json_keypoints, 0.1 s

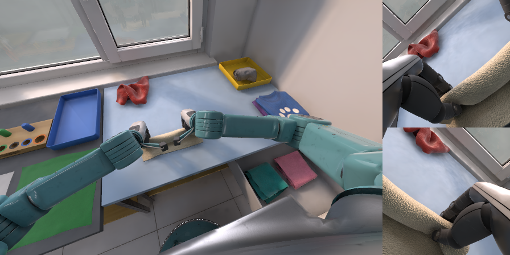R 513 -119 740, 12 5 -99, 99 -4 11, 6, tips 16 32 125, 22 53 126, 4 52 126. L 514 41 741, 11 -6 -99, -99 4 -12, 8, tips 16 -29 125, 22 -52 126, 5 -53 126. Base. Head -20 54. Camera 203 -25 1203, 55 -20 -81, -34 -94 0
{"right": {"points": [498.7, -125.1, 859.2, 499.6, -118.3, 738.7, 525.5, -119.3, 741.6], "thumb": [16.0, 31.7, 125.2], "index": [21.7, 53.1, 126.4], "middle": [4.5, 52.5, 126.5]}, "left": {"points": [500.2, 47.5, 859.9, 499.8, 41.4, 739.2, 528.0, 40.3, 742.5], "thumb": [16.1, -29.1, 125.1], "index": [22.0, -52.2, 126.2], "middle": [4.6, -52.8, 126.1]}, "base": [0.0, 0.0, 0.000], "head": [-0.351, 0.951]}

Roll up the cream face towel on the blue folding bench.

{"right": {"points": [479.4, -124.9, 856.4, 500.8, -119.0, 738.0, 520.1, -119.8, 743.1], "thumb": [15.9, 47.0, 120.7], "index": [20.3, 42.5, 122.5], "middle": [4.7, 46.8, 123.6]}, "left": {"points": [480.9, 47.7, 857.0, 502.1, 40.6, 738.7, 521.4, 39.8, 743.9], "thumb": [16.6, -45.9, 120.4], "index": [20.4, -41.7, 122.3], "middle": [4.4, -47.0, 123.3]}}
